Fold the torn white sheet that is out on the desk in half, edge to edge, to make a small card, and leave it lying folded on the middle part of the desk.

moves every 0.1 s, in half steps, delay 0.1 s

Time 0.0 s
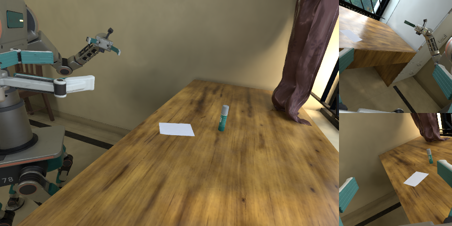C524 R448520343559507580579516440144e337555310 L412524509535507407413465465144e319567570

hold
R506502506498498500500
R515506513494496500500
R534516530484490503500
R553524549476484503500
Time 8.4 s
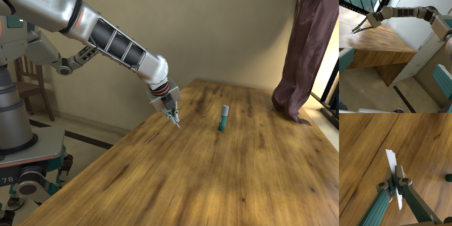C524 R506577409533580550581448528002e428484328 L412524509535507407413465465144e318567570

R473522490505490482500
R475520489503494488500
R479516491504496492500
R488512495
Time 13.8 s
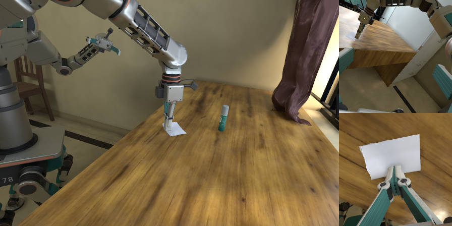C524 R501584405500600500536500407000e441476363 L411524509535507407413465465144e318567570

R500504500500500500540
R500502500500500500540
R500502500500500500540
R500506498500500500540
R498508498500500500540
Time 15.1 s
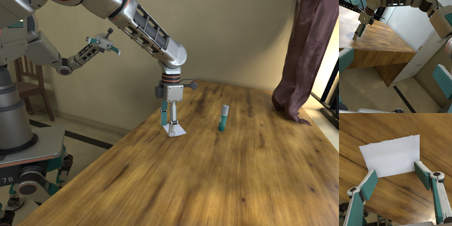C524 R500584405500600500536500407080e441475363 L412524509535507407413465465144e319567570

R484436495501500490500
R466420494503500480500e458438432 Le502500500
R449410489504500472500e440430405
R433404490506500464500e426424398
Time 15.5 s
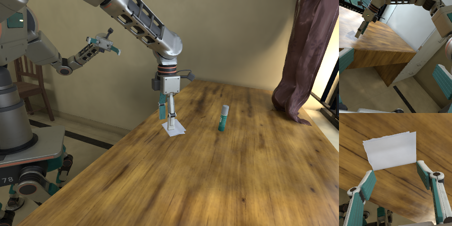C524 R498575404506600501536498407081e437469356 L412524509535507407413465465144e319567570

R427402490508500461500e418428401
R434416494506500466500e425440420
R446434497504500474500e440460440
R464460498503500484500e464480464
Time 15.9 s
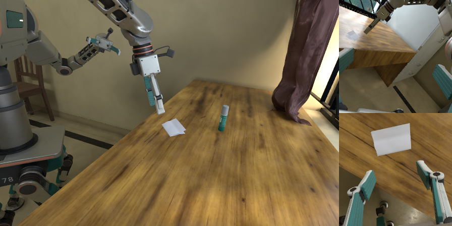C524 R487559403527596504535494407081e425457340 L411524509535507407413465465144e319567570

Re481488483
hold
hold
hold
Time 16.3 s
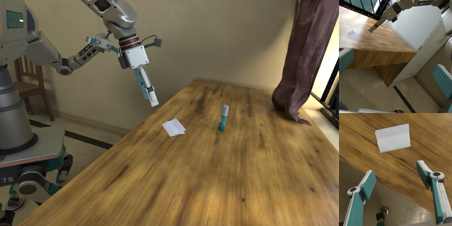C524 R483554402534594506535493407081e420454335 L412524509535507407413465465144e319567570

hold
hold
hold
hold
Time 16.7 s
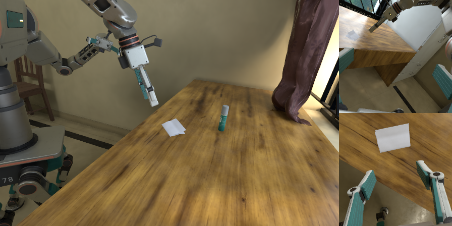C524 R483554402534594506535493407081e420454336 L412524509535507407413465465144e319567570

hold
hold
hold
hold
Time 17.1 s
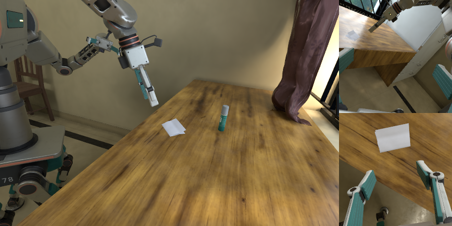C524 R483554403534594506535493407081e420454336 L412524509535507407413465465144e319567570

done
